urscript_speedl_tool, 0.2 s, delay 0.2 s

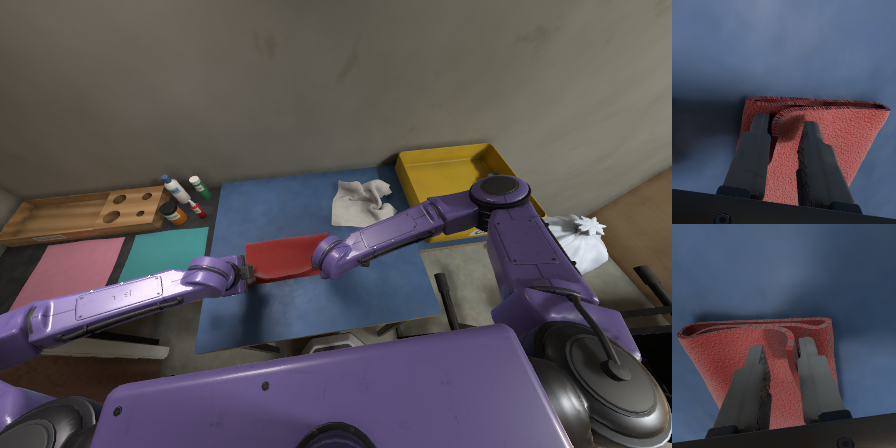R -32 639 268, -14 93 35, 12 37 -92, 25. L -258 640 228, 2 93 37, -18 -36 91, 25. Base. Head -8 58. Camera 674, 0 85 53, 100 0 0

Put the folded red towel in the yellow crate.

speedl(in_tool([-0.006, 0.020, -0.081, -0.70, 0.03, -0.26]), a=5) # right
rq_move(171) # right
speedl(in_tool([0.017, 0.028, -0.099, 0.73, -0.02, 0.02]), a=5) # left
rq_move(188) # left
set_base([0.000, 0.000, 0.00])
set_head([0.00, 0.00])
